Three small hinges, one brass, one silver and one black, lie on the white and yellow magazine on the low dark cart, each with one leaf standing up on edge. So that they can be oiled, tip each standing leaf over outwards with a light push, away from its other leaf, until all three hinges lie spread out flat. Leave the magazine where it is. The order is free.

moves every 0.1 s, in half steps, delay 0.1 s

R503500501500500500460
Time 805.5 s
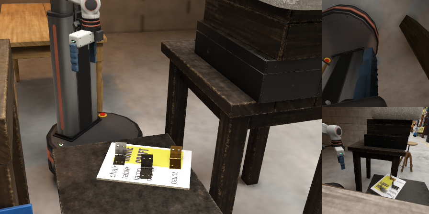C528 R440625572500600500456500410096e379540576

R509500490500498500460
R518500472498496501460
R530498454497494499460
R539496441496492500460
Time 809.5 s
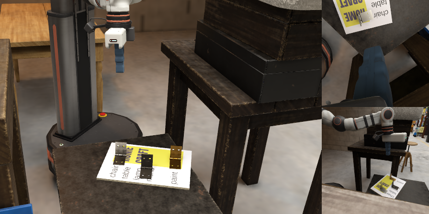C528 R474603494505599487497487401000e445559563

R499538503e500540500
R500540504e500540500
R500538504e500538500
R499536503e500536500
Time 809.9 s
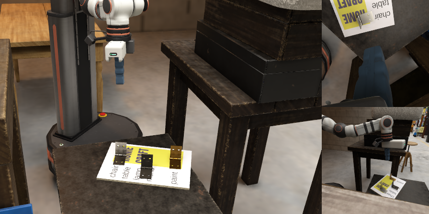C528 R474611494505599487497487401000e445568563

R499534503e500536500
R499534503e500536500
R499536503e500536500
R499536503e500536500
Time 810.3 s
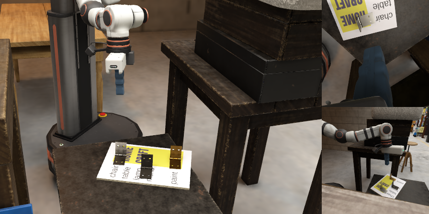C528 R474620494505599487497487401000e445577563

R499534503e500536500
R499538503e500538500
R499538503e500540500
R499540503e500542500
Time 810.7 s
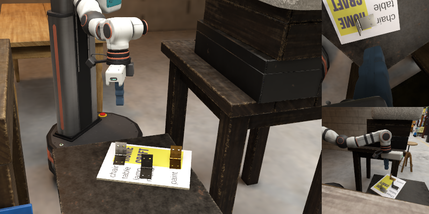C528 R474629494505599487497487401000e445585562

R499540503e499542498
R497540503e500542500
R497542503e500542500
R499540503e500540500
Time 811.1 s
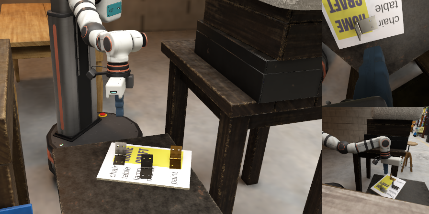C528 R474637494505599487497487401000e445595562

R499538503e500538500
R499538503e500538500
R499538503e500538500
R499536503e500538500
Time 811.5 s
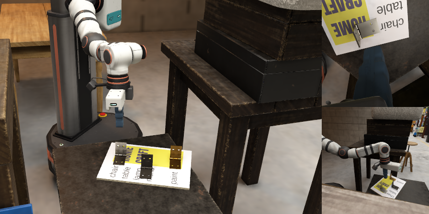C528 R474647494505599487497487401000e445604562

R499534503e502538499
R499536503e502540499
R499536503e500540500
R499530503e502536499
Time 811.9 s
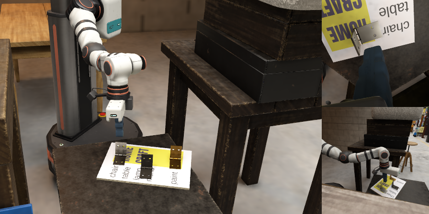C528 R474656494505599487497487401000e445613562

R499522503e502528499
R499516503e502518499
R499508503
hold
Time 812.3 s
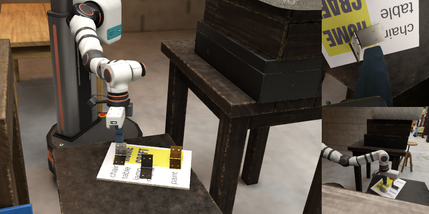C528 R474660494505599487497487401000e445619562

hold
R499520503502502499500
R497538503503502501500
R500542509
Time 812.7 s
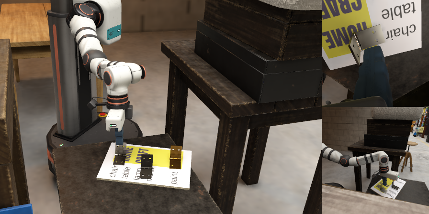C528 R474662494505599488496488401000e445619562

R500536515
R500524529504500500500
R500514539511500504500
R501504546514500507500
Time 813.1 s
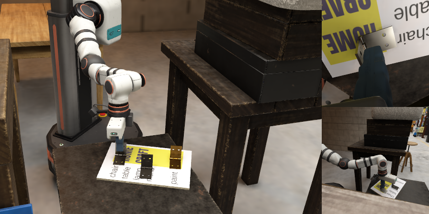C528 R473671498504600491496491400000e443625564

R504496544513500505500
R511480524499500498500
R517466499483500490500
R529460472474500485500
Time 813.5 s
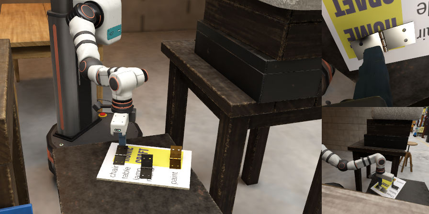C528 R475668504503600493496493400000e441628565

R543464450470500483500
R550470436469500483500
R552476431467500484500
R551484432467500484500
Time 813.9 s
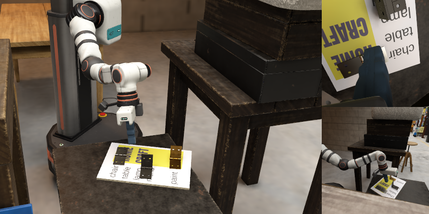C528 R485661492515595471494472404000e443627565

R545490438467500484500
R537496451469500483500
R528500464472500486500
R515500480483500492500
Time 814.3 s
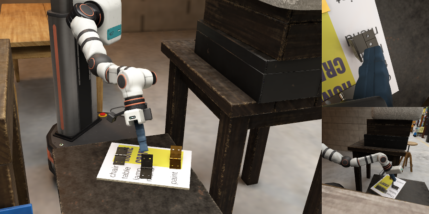C528 R494660480525583451489452413000e449624566

hold
R501498502497500499500
hold
hold
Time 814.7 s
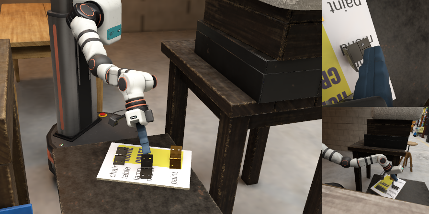C528 R496660478527580447488448415000e449625567

hold
hold
hold
R497498503
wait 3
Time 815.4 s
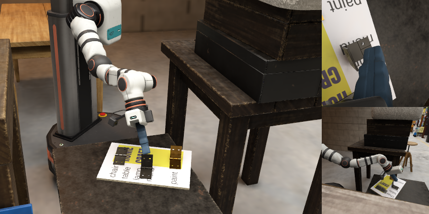C528 R495660479527580447488448415000e449626567

R499518498
R500538496497500499500
R501542502
R499536513
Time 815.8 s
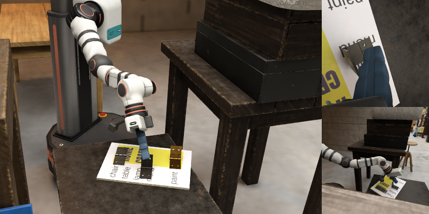C528 R495666478528580446488447416000e449626567

R500524529505500502500
R500514539513500505500
R501504546521498508500
R503496547522498510500
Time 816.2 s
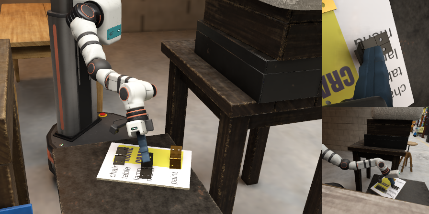C528 R496671483526583450489451414000e448630569

R512480536512500503500
R524466524500500496500
R542462516493498490500
R559462511492496486500
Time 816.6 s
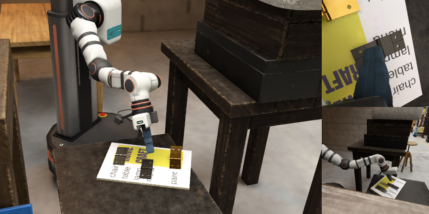C528 R499666491525587457490458410000e449630570

R569468507492498486500
R568476505490498487500
R558484503491498489500
R543492503494498492500
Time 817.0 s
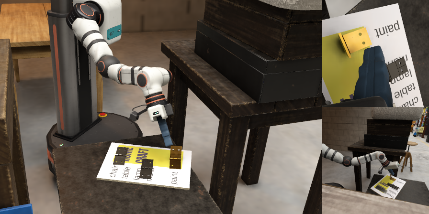C528 R513661492534581453488454412000e456628573

R523496503
hold
hold
hold
R497520499499502498500
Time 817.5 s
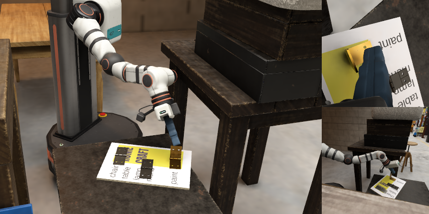C528 R519660492537579451487452413000e460625574

R497540499
R498544505499502498500
R499536513500500500500
R500524529506500504500
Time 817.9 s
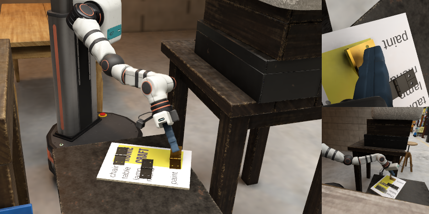C528 R518667492537578450485452413000e459627575

R500512539514500507500
R501504546518498512500
R503496547520498511540
R500478539514500507540
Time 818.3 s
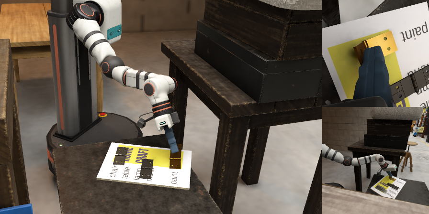C528 R518671500533584458488459409000e460629577

R493460529505500502540
R483444525501500502540
R476430524501500502540
R474426525500500500540
